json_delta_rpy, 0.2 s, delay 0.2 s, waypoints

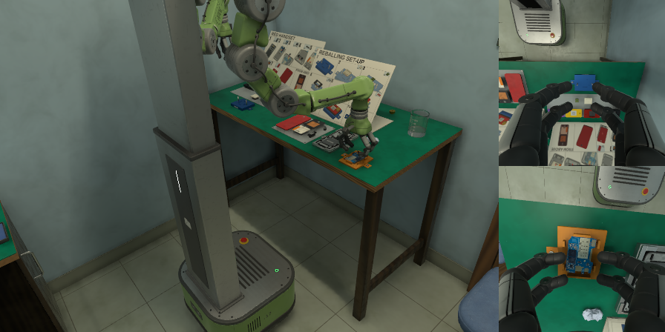R 422 -294 839, 1 0 -100, -13 99 0, 41, tips 18 -28 130, 18 29 131, -18 29 131, -18 -29 131. L 351 429 1086, 0 -1 -100, 1 100 -1, 29, tips 18 23 146, 18 -23 146, -18 -22 146, -18 23 146. Base. Camera -580 -1045 1585, 47 69 -54, 79 -60 -8

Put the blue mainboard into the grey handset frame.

{"right": {"position": {"x": -29.2, "y": -5.4, "z": -4.0}, "rotation": {"roll": -0.2, "pitch": 0.5, "yaw": -7.5}, "thumb": {"thumb_x": 0.0, "thumb_y": 0.1, "thumb_z": 0.1}, "index": {"index_x": 0.0, "index_y": -0.1, "index_z": -0.1}, "middle": {"middle_x": 0.0, "middle_y": 0.6, "middle_z": 0.5}, "ring": {"ring_x": 0.0, "ring_y": -0.3, "ring_z": 0.2}}, "left": {"position": {"x": 1.3, "y": 0.1, "z": 0.0}, "rotation": {"roll": 0.2, "pitch": 0.2, "yaw": -0.5}, "thumb": {"thumb_x": 0.0, "thumb_y": 0.7, "thumb_z": 0.0}, "index": {"index_x": 0.0, "index_y": -0.1, "index_z": -0.1}, "middle": {"middle_x": 0.0, "middle_y": 0.8, "middle_z": 0.1}, "ring": {"ring_x": 0.0, "ring_y": 0.1, "ring_z": 0.0}}, "base": {"forward": 0.5, "left": 0.3, "turn_left": 0.0}}
